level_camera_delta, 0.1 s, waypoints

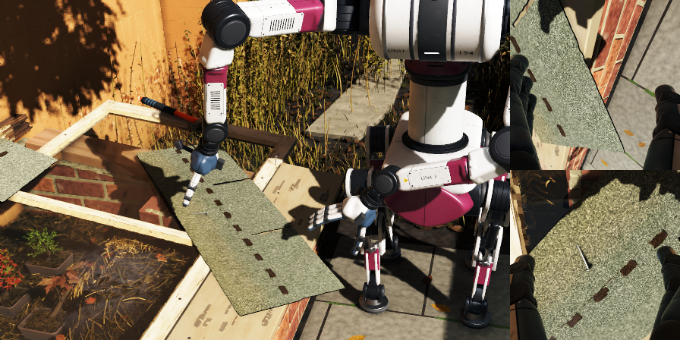R -240 923 1785, -35 90 26, 29 -16 94, 126, tips 0 -76 145, 23 103 129, 0 74 146, -23 102 129. L 149 1012 1605, -61 78 16, 78 62 -9, 126, tips 0 76 145, 23 -74 147, 0 -74 147, -23 -74 147. Camera 1243, -3 44 90, 100 7 0

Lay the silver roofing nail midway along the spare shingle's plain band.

done
